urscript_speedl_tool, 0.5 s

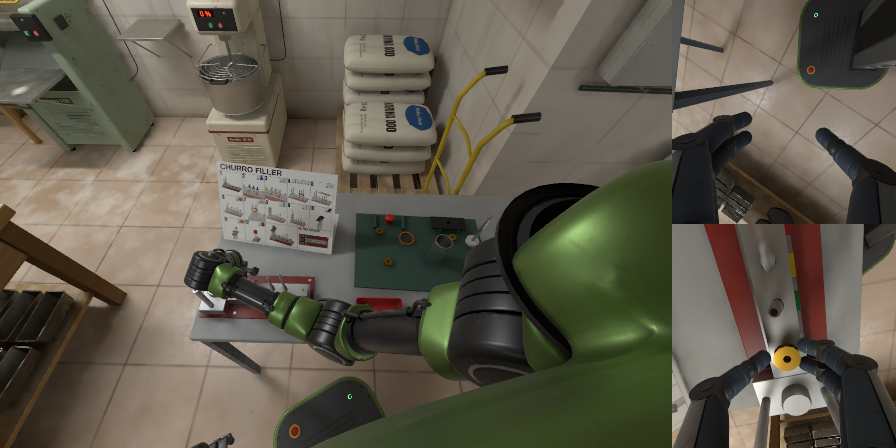R -293 820 352, 3 100 -4, -11 -4 -99, 29, tips 0 -23 145, 12 23 146, -12 23 146. L -241 839 -79, -11 96 25, 38 27 -88, 70, tips 0 44 145, 12 -43 147, -12 -43 147. Base. Head -28 54. Camera 1731, 0 81 58, 100 0 0

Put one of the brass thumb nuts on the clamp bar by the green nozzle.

speedl(in_tool([0.012, 0.032, -0.006, -0.02, -0.05, 0.00]), a=5) # right
rq_move(189) # right
set_thumb([0.000, -0.002, 0.000]) # right
set_index([0.000, 0.000, 0.000]) # right
set_middle([0.000, 0.000, 0.000]) # right
speedl(in_tool([0.000, 0.000, 0.000, 0.00, 0.00, 0.00]), a=5) # left
rq_move(113) # left
set_thumb([0.000, 0.000, 0.000]) # left
set_index([0.000, 0.000, 0.000]) # left
set_middle([0.000, 0.000, 0.000]) # left
set_base([0.000, 0.000, 0.000])
set_head([0.00, 0.00])
